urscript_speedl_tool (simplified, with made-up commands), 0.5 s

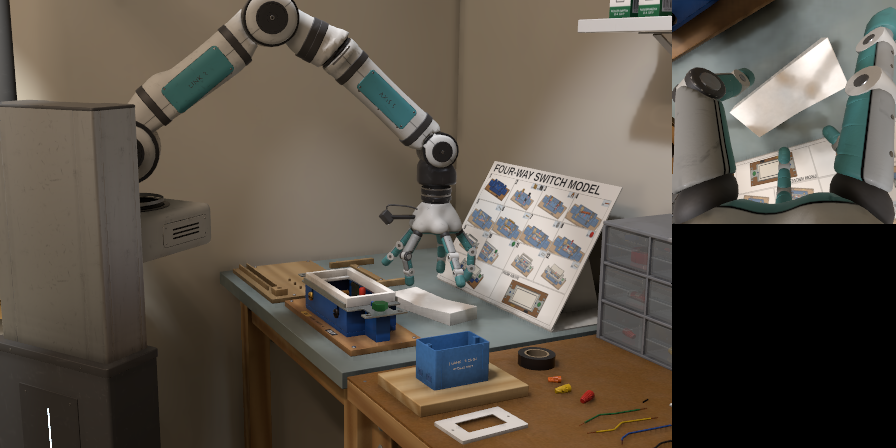R 194 453 1687, -1 100 0, 80 0 59, 111, tips 0 -64 146, 109 -35 133, 37 52 147, -37 51 147, -112 -37 129. Base. Camera 521, 0 20 98, 100 1 0

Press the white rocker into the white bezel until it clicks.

speedl(in_tool([-0.001, 0.001, 0.038, 0.01, -0.01, -0.01]), a=5)
rq_move(76)
set_thumb([0.000, 0.000, 0.000])
set_index([0.005, -0.002, -0.005])
set_middle([0.000, 0.000, 0.000])
set_ring([0.000, 0.000, 0.000])
set_little([0.000, 0.000, 0.000])
set_base([0.000, 0.000, 0.000])
